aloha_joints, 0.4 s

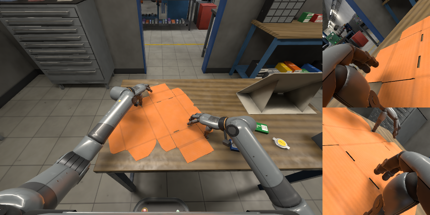R joints -10 36 -8 125 58 -59 -26, 474 -196 824, 14 20 -97, 66 71 24, 96, tips 16 -13 120, 29 101 125, 6 101 125, -17 101 121. L joints 28 20 -24 82 36 -41 -7, 712 105 835, 31 -19 -93, -79 50 -37, 93, tips 15 8 123, 28 -100 125, 6 -101 125, -17 -101 121. Torso joints 639. Base. Head 0 49. Camera 127 0 1391, 66 0 -75, 0 -100 0
[0.495, 0.356, -0.412, 1.426, 0.631, -0.712, -0.130, 0.96, 0.015, 0.008, 0.123, 0.028, -0.100, 0.125, 0.006, -0.101, 0.125, -0.017, -0.101, 0.121, -0.170, 0.629, -0.140, 2.182, 1.017, -1.032, -0.460, 1.00, 0.016, -0.013, 0.120, 0.029, 0.101, 0.125, 0.006, 0.101, 0.125, -0.017, 0.101, 0.121, 0.639, 0.000, 0.000, 0.000, 0.001, 0.850]

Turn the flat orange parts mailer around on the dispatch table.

[0.599, 0.290, -0.454, 1.254, 0.643, -0.590, -0.196, 0.91, 0.017, 0.003, 0.125, 0.029, -0.100, 0.125, 0.006, -0.100, 0.125, -0.018, -0.100, 0.121, -0.237, 0.663, -0.201, 2.285, 1.140, -1.073, -0.575, 1.00, 0.018, -0.013, 0.121, 0.029, 0.101, 0.125, 0.006, 0.101, 0.125, -0.018, 0.102, 0.121, 0.638, 0.000, 0.000, 0.000, 0.002, 0.850]
